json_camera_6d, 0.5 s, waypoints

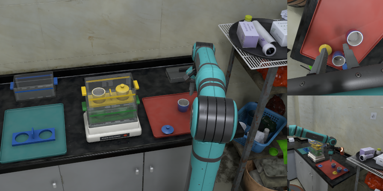R 235 -4 1589, -4 76 64, -81 -40 43, 36. Base. Camera 1893, 2 -76 -65
{"arm": {"position": [0.235, -0.004, 1.589], "rotation": [-0.583, 0.507, -0.635, -0.812, -0.399, 0.427], "gripper": 0.036}, "base": [0.000, 0.000, 0.000]}

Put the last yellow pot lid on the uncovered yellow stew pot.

{"arm": {"position": [0.312, 0.039, 1.643], "rotation": [-0.587, 0.510, -0.628, -0.809, -0.399, 0.432], "gripper": 0.036}, "base": [0.000, 0.000, 0.000]}
